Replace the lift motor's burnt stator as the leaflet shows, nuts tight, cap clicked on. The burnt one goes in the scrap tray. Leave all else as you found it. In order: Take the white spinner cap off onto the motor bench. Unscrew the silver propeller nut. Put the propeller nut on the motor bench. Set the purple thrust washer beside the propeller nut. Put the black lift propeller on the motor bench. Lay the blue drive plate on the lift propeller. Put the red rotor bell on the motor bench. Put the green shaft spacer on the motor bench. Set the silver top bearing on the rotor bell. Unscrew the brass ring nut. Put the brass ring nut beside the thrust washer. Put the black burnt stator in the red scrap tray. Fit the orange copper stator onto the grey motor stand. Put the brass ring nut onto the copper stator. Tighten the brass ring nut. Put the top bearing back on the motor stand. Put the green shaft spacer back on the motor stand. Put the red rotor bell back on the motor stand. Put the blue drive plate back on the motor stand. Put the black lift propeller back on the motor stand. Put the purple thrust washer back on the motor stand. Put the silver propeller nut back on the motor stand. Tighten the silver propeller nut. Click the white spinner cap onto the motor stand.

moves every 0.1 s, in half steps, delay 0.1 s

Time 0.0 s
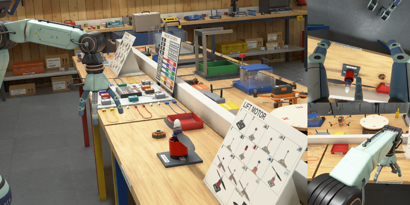C514 R444612662501600500504500600142t500418647i571541647m429541647e361541685

hold
R500496500
R500484500e500486500
R500470500e500470500
R500460500e499460498
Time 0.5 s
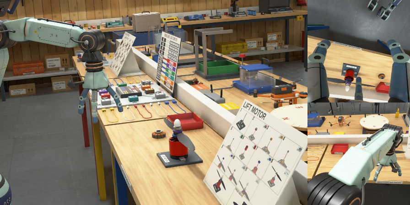C514 R444610662501600500504500600142t500418647i571541647m429541647e361540685

R502450499e500460500
R502446499e500460500
R500454500e500460500
R500460500e500460500
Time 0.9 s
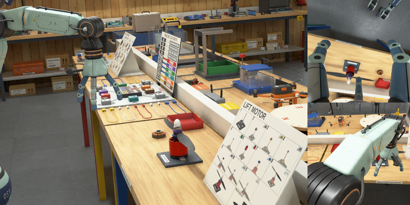C514 R444598662501600500504500600142t500418647i571541647m429541647e360529685

R500460500e500458500
R500462500e500456500
R502458499e500454500
R503456501e500454500
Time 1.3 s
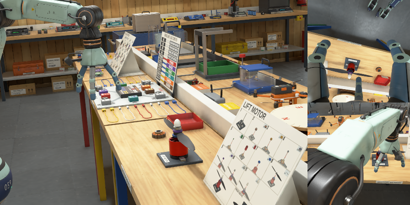C514 R444590662501600500504500600142t500418647i571541647m429541647e360522685

R501458502e498452501
R500462500e500450500
R500472500e500448500
R500486500e502462499
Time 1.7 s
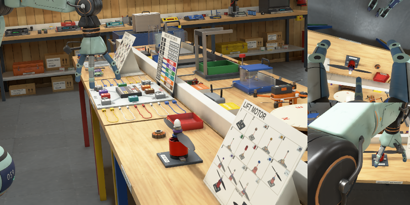C514 R444581662501600500504500600142t500418647i571541647m429541647e361512685

R500498500
hold
hold
hold
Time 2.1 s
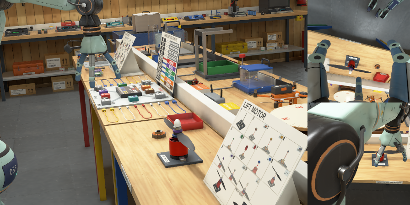C514 R444580662501600500504500600142t500418647i571541647m429541647e361507684

R502498499
B501501500
B506505500
B515512500
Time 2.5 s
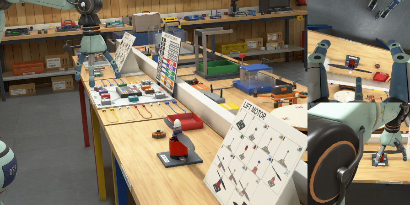C514 R444580662501600500504500600142t500418647i571541647m429541647e361507685

B523520500
B529526500
B534529500
B537532500
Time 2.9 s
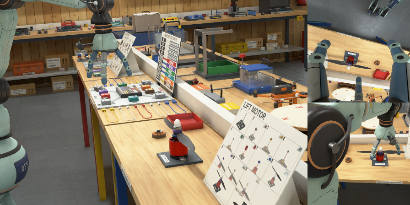C514 R456580671501600500504500600142t500418647i571541647m429541647e370507692

B538533499
B537531499
B534529500
B528524500
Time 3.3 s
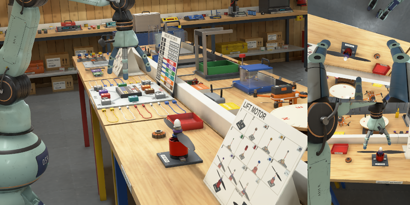C514 R475580686500600500505500600142t500418647i571541647m429541647e391507708

B521518500
R495498497 B513511500
hold
hold
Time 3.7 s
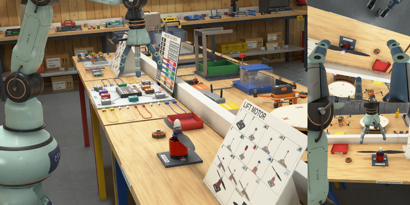C514 R482580691500600500505500600142t500418647i571541647m429541647e398507713

hold
hold
hold
hold
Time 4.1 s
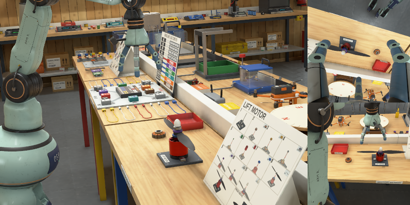C514 R481580690501600500505500600142t500418647i571541647m429541647e397507713

hold
hold
R515514495500510500500t500512500i490494500m510494500
R532530490501522502500
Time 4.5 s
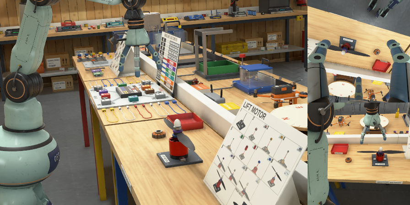C514 R482581690501600500508500600142t500420647i569540647m431540647e399508713

R545542484501528502500t500511500i490495500m509495500
R549546483500532500500t500507499i491495499m509495499
R549548483499532498500t500506500i491495500m509495500
R549546483499532498500t500505500i491494500m509495500
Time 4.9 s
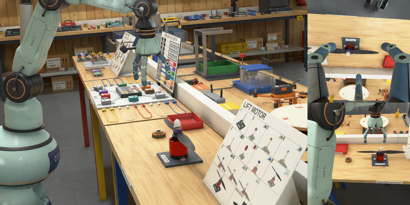C514 R492591686500600500530500595114t500434647i555532647m444532647e410513709

R551548482499534498500t500506500i491495500m509495500
R551548482500534500500t500507500i496498500m504498500
R549548483500532500500t500508500i496498500m504498500
R549546483499532498500t500503500i499500500m501500500
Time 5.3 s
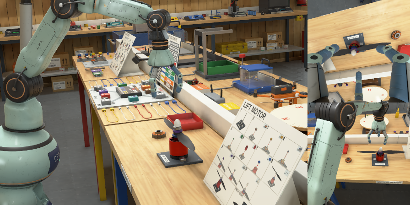C514 R503601682499600501553500585098t500442647i548528647m451528647e422522706

R549546483497532499500t500504500i488493499m512493499
R546544486497530499500t500501500i499499500m502499500
R538538488499526498500i499499500m501499500
R526526490499518498500t500502500i504502500m496502500
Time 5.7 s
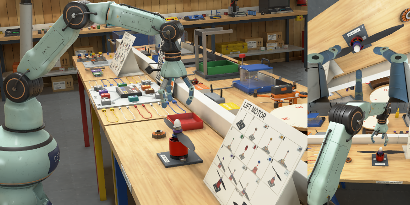C514 R512610679499600500570500572087t500444647i543525647m457525647e430529703

R513512494
R504504499500502500500
hold
hold
R495522497t500506500i495497500m505497500
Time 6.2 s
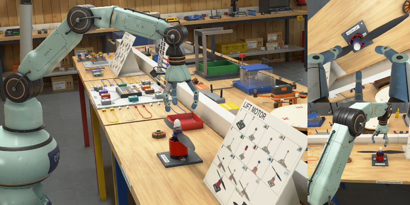C514 R515612678500600500574500568091t500446647i546527647m454527647e433533702

R490546495t500512500i490494500m510494500
R492560494t500512500i490494500m510494500
R495564497t500512500i490494500m510494500
R498554501t500512500i490494500m510494500
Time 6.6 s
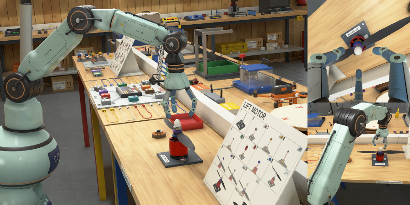C514 R513623677499600500574500568070t500457647i537522647m463522647e435535701

R500536500t500511500i490494500m510494500
R500518500t500506498i493496498m507496498
Rt500504500i497498500m503498500
R500500500t500506498i493496498m507496498
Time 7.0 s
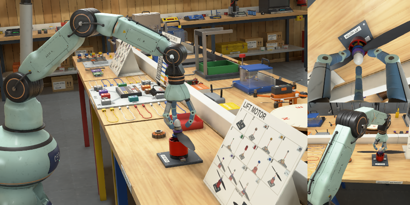C514 R513629677499600500574500568048t500468647i528516646m472516646e436536701

Rt500514496i484491494m515491494
Rt500501500i498499500m502499500
Rt500500502i500500502m500500502
Rt500499503i503502504m498501504
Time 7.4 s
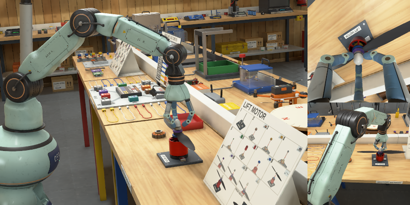C514 R513629677500600500574500568029t500476644i519511644m481511644e436536701

hold
Rt500505500i497498500m503498500
Rt500505500i496497500m504498500
Rt500505500i496497500m504498500
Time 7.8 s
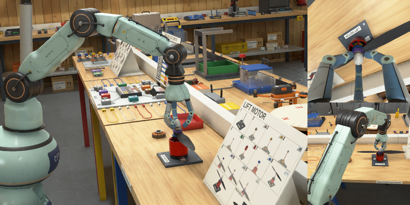C514 R513629677500600500574500568029t500478647i520512647m480511647e436536701

Rt500505500i496498500m504498500
Rt500499500i496498500m504498500
Ri499500500m504497500
Rt500499499m504498500
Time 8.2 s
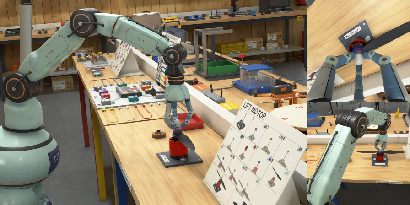C514 R513629677500600500574500568022t500480647i517510647m484509647e436536701

Rm504497500
Rm505498500
Rt500502499i497498499m502499499
Rt500507498i491495496m507496496
Rt500511496i486492493m512493492
Ri486492493m513492492
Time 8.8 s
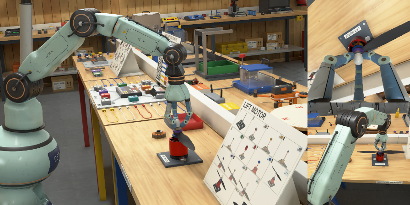C514 R513630677500600500574500568017t500480646i514509646m488507646e436536701

hold
Ri488492493
Rt500510495
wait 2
R498496501
R498492501499502498500
R500488500i488491493m513492492
R500486500t500512495i486490492m515491491
R498492501t500511495i488492493m513492492
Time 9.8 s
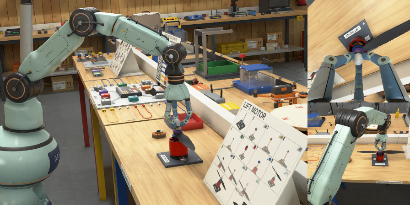C514 R513628677501600500574500567017t500480646i515508646m489507646e435535701

R500494500t500510496i489493494m511492493
R500494500
R500490500
R500474500
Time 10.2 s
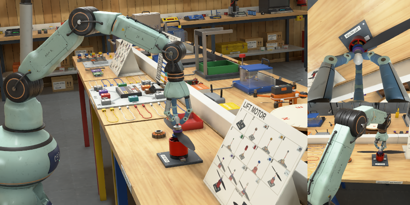C514 R513626677500600500574500567017t500480646i515508646m489507646e435535701

R501458504
R508468525500508500500
R517486547501516502500
R522496556501520502500
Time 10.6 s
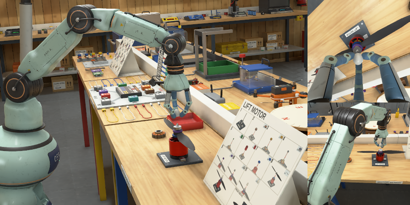C514 R514620681500600500577500564017t500480646i515508646m489507646e434534704

R523498560500522500500
R526500576500528500500
R531506593500532500500
R535516600500534500500t500511495i487492493m511491493
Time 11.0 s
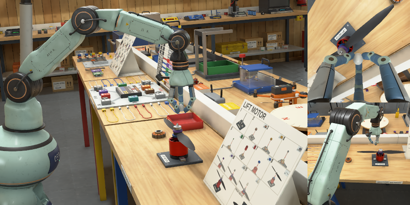C514 R520620696500600500588500548017t500480646i515508646m489507646e438536711

R535524598502534499500t500513494i486491492m513490491
R533534592501532497500t500514493i484490490m514489490
R532548589499534498500t500515493i483490490m515488489
R529564579500534500500
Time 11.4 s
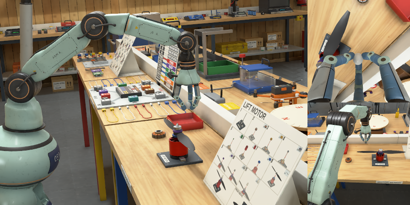C514 R527624715500600500596500527017t500480646i515508646m489506646e442542717

R522572564502532499500
R516568543501530497500
R509556522499526498500
R505550515500524500500t500513494i487491492m512490492
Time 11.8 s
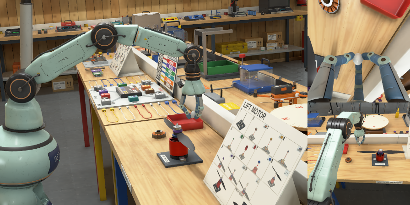C514 R532640730500600500600500500016t500480646i514508646m489506645e449554724

R504552513502522499500t500511495i489493494m509492494
R502564508501514497500
R501572502
R500560500i489492494m511491493
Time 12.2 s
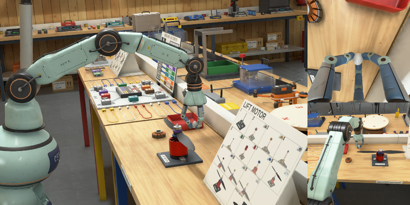C514 R533653732500600500599500487017t500480646i514508646m488506646e452561725

R502540499i490493494m510491493
R500520500500500500500
hold
Ri486492492m514493492
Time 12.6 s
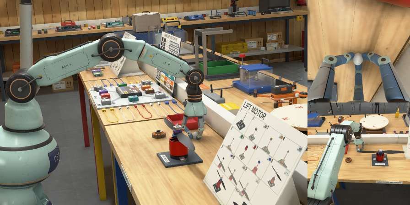C514 R533660732500600500599500487017t500480646i514508646m488506646e453564725

Rt500513494i484491491m516492490
Rt500510496i487493493m513493493
R500500500t500503499i496497498m504497498
R500496500t500499500i501500500m498500500
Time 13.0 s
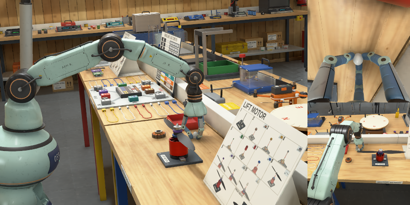C514 R533661732500600500599500487016t500480646i514508646m489507645e453564725

Rt500496500i503501500m496501500
R500496500t500495500i504503500m495502500
Rt500491500i509505500m487507500
Rt500494500m490506500
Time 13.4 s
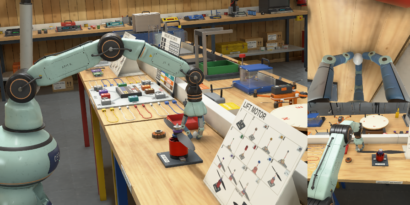C514 R533660732500600500599500487023t500477646i517509646m486508646e453563725

Rt500498500i505503500m492505500
Rm497502501
hold
Ri500500501
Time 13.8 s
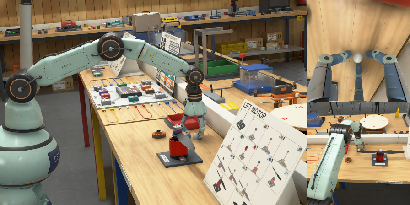C514 R533660732500600500599500487040t500472646i524514646m476514647e453563725

R500496500m501500500
R500478500t500504499i495497499m506497498
R500452500t500500501i499500500m501500500
R500428500t500500501
R499412496500502500500t500499501m498501501
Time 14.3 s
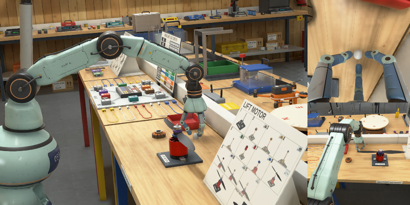C514 R533654732500600500599500487034t500474646i522512646m479512646e452560725

R493408479500512500500
R485412459500522500500
R478424442501522502500
R475434432501518502500
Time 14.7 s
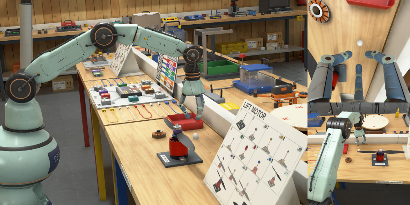C514 R531633726501600500597499476037t500473647i523514647m477513647e445547721

R472450423499516503500
R470462415498516501500
R468474411500516500500
R468480411500516500500
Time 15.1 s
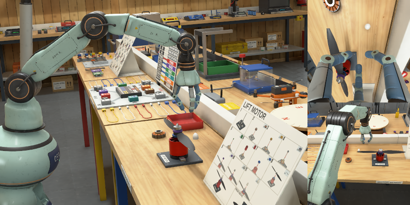C514 R524623708501600500593499464037t500473647i523514647m477513647e439538713

R468488409501516502500
R468494409501516502500
R473500425498514501500
R479502439498512501500
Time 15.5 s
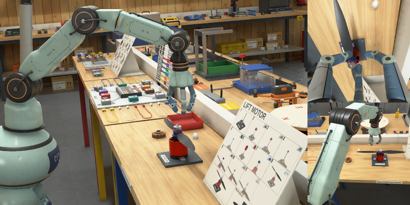C514 R517620688501600501588500453037t500473647i523514647m477513647e435534705

R482504447498510501500
R483508453500508500500
R489528470500506500500
R495550491
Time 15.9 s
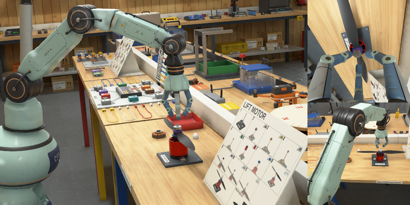C514 R513621678501600500585500447037t500473647i523514647m477513647e433533702

R500548500
R503534501
R500518500
hold
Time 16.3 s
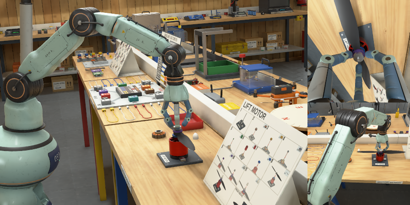C514 R513631677500600500584500446037t500473647i523514647m477513647e436536701

hold
hold
Rt500506500i496497500m504497500
hold
Rt500506500i496497500m505497500
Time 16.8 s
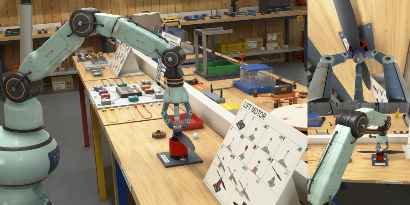C514 R513631677500600500584500446036t500474647i523513647m477513647e436536701

Rt500506500i495497500m505497500
Rt500501500i495498500m505498500
Ri495498500m505498500
Rt500505498i497498498m504498498
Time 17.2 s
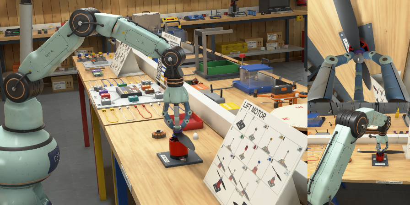C514 R513631677501600500584500446024t500479647i517510647m483510647e435536701

Rt500512495i490494494m510494494
Rt500517492i483490490m517490490
Rt500518492i481489489m519489489
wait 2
R502498499500486500500
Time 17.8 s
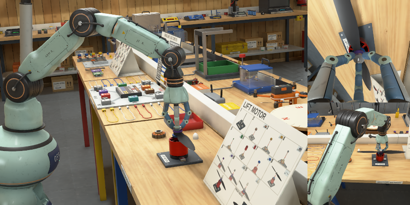C514 R512632677500600500584500446021t500481647i516509646m484509646e436536701

R500498500500472500500
R500498500500468500500
R500498500500468500500
R500498500500468500500t500511495i489490493m514495493
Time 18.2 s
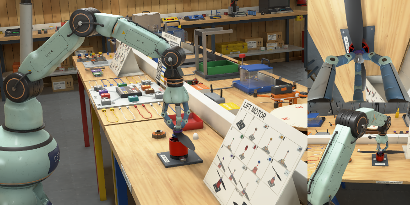C514 R512632677500600500594500466020t500482647i515511646m483506646e436536701

R500498500500468500500i490488493m515497493
R500498500500470500500t500512494i489486492m518497492
R500498500500470500500t500514494i487484491m520497491
R500498500500468500500t500515493i486482489m522497489
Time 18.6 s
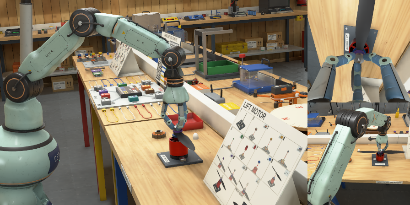C514 R512631677500600500599500489021t500482646i514513646m482504646e435536701

R500498500500468500500i487480489m523498489
R500498500500466500500m523500489
R501498502500466500500i489477489m524502490
R501498502500468500500
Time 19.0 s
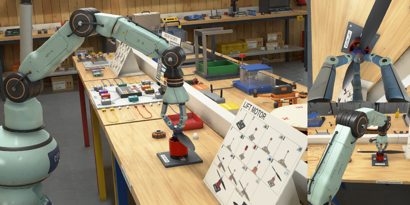C514 R512631677500600500599500510020t500482646i513514646m482503646e436536700

R501498502500466500500i489476489m524503490
R501498502500466500500
R499500503500464500500
R497500505500440500500i482483488m518497491
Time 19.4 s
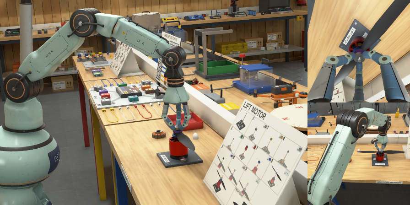C514 R513631676500600500593500538020t500483646i521506647m488510645e436536700

R497498505500416500500i480487488m516495491
R497498505502406499500
R495498504503402501500i478489488m515493491
R495498504500400500500
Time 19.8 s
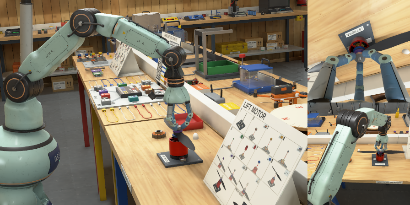C514 R513631677500600501548499588020t500483646i520507647m487511646e436536700

R497498503500400500500
R496498501500402500500
R496498501500402500500
R496498499500402500500
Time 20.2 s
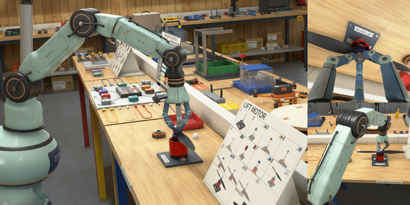C514 R513631677501600500475500597020t500483646i520508647m487510646e436536700

R496500499500402500500t500513494i479488488
R495498497500402500500
R495498497500410500500
R497500497500442500500i478487487m518493490
